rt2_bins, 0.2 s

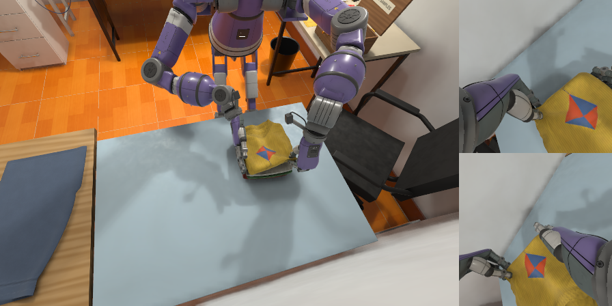R 595 -17 119, 45 85 -27, 74 -52 -42, 29, tips 55 104 74, 27 143 97, 4 153 102, -17 145 97. L 655 78 116, -37 -4 -93, -93 2 37, 2, tips 15 -35 126, 22 -52 126, 4 -53 127, -13 -47 122. Base. Camera 949 -199 758, -47 9 -88, 13 99 4

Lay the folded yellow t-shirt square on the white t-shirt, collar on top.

0 128 128 128 128 128 128 178 128 128 128 128 128 128 128 128 128 128 128 128 128 128 125 128 129 129 255 128 128 128 128 128 128 128 128 128 128 128 128 128 128 128
